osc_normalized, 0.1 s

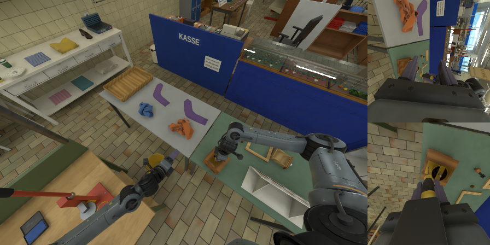R 335 -327 273, 0 0 -100, 75 -66 0, 30. L 429 -68 383, 49 -74 -47, 7 -50 86, 51. Base. Camera 222 -29 1056, 48 -22 -85, -42 -91 0

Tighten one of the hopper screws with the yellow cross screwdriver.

[0.003, -0.001, 0.000, 0.001, 0.003, -0.347, 0.99, 0.000, 0.000, 0.000, 0.000, 0.000, 0.000, -0.10, 0.000, 0.000, 0.000]
